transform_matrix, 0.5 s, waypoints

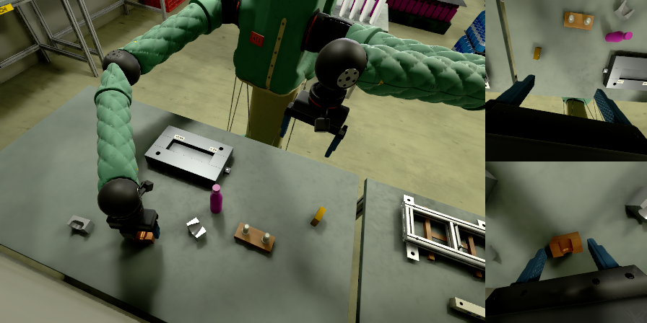R 970 25 47, 0 0 -100, -42 91 0, 76. L 641 331 326, 0 0 -100, 0 -100 0, 110. Base. Camera 1098 354 763, -57 -23 -79, -48 87 9
right matrix: -0.905 -0.424 0.000 0.970 -0.424 0.905 0.002 0.025 0.000 0.002 -1.000 0.047; gripper: 0.076
left matrix: 1.000 0.001 -0.002 0.641 0.001 -1.000 -0.001 0.331 -0.002 0.001 -1.000 0.326; gripper: 0.110
base: 0.000 0.000 0.000

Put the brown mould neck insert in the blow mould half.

right matrix: -0.905 -0.425 0.001 0.970 -0.425 0.905 0.001 0.025 -0.001 0.001 -1.000 0.038
left matrix: 1.000 0.001 -0.001 0.641 0.001 -1.000 -0.001 0.331 -0.001 0.001 -1.000 0.326
